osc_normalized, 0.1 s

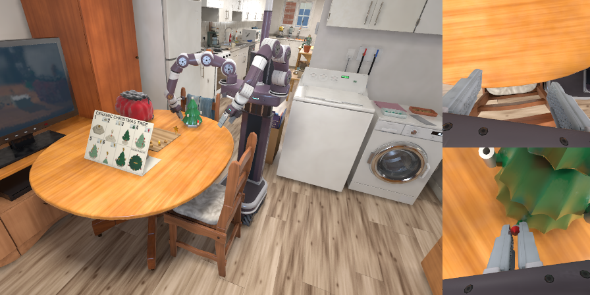R 170 -536 70, -43 13 -90, 26 97 2, 12. L 486 32 285, 2 -44 -90, -99 14 -9, 94. Base. Camera 1571 571 822, -77 -40 -50, -49 87 6

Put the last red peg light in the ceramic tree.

[0.000, 0.000, -0.006, 0.000, 0.000, 0.000, 1.00, 0.000, 0.000, 0.000, 0.000, 0.000, 0.000, -1.00, 0.000, 0.000, 0.000]
